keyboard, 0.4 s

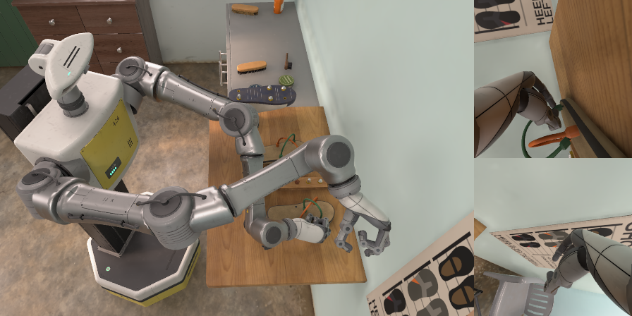R 259 709 255, -16 77 -62, 97 0 -24, 13, tips 16 30 122, 18 71 123, 7 47 80, -11 44 71. L 271 1020 476, 49 46 74, -84 4 54, 0, tips 18 -39 123, 19 -58 124, 7 -49 68, -11 -47 60. Base. Camera 1063, 0 81 58, 100 0 0

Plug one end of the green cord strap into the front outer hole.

R> x1 L> f5
